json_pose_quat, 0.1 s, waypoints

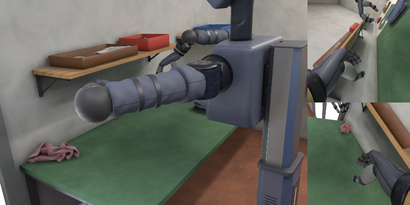R 471 -139 293, 0 -1 -100, 82 57 0, 41, tips 15 19 124, 22 75 125, 4 75 125, -13 76 122, -28 77 109. L 557 192 274, 62 -33 -71, -15 84 -52, 31, tips 15 -24 124, 21 -70 125, 4 -70 125, -12 -71 122, -28 -73 109. Base. Camera -365 957 647, 62 -72 -32, -77 -63 -5
{"right": {"position": [0.471, -0.139, 0.293], "rotation": [0.004, 0.462, 0.887, -0.002], "gripper": 0.041, "thumb": [0.015, 0.019, 0.124], "index": [0.022, 0.075, 0.125], "middle": [0.004, 0.075, 0.125], "ring": [-0.013, 0.076, 0.122], "little": [-0.028, 0.077, 0.109]}, "left": {"position": [0.557, 0.192, 0.274], "rotation": [0.299, -0.160, 0.912, -0.232], "gripper": 0.031, "thumb": [0.015, -0.024, 0.124], "index": [0.021, -0.070, 0.125], "middle": [0.004, -0.070, 0.125], "ring": [-0.012, -0.071, 0.122], "little": [-0.028, -0.073, 0.109]}, "base": [0.000, 0.000, 0.000]}

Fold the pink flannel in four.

{"right": {"position": [0.471, -0.140, 0.293], "gripper": 0.042, "thumb": [0.015, 0.018, 0.124], "index": [0.021, 0.074, 0.125], "middle": [0.004, 0.074, 0.125], "ring": [-0.013, 0.075, 0.122], "little": [-0.028, 0.078, 0.109]}, "left": {"position": [0.579, 0.200, 0.300], "rotation": [0.339, -0.203, 0.884, -0.251], "gripper": 0.030, "index": [0.021, -0.069, 0.125], "middle": [0.004, -0.071, 0.125], "ring": [-0.012, -0.072, 0.122], "little": [-0.027, -0.073, 0.109]}}
